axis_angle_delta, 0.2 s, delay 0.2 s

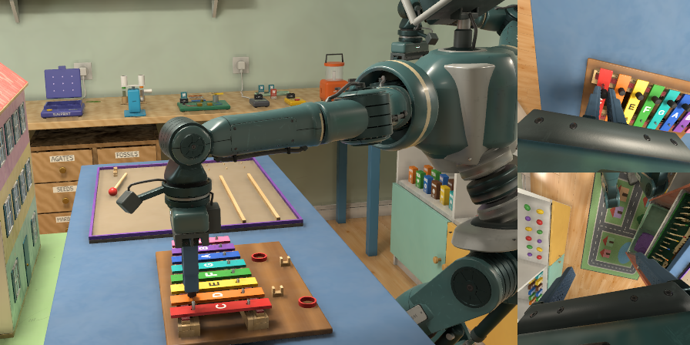R 339 -241 228, 0 0 -100, 0 100 0, 110. L -33 785 89, 1 0 -100, 85 -52 1, 13. Base. Camera -797 1328 505, 72 -64 -26, -67 -74 -2

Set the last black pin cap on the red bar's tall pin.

left position: -0.1 -0.1 -1.5; gripper: 0.0
base: 0.0 0.0 0.0
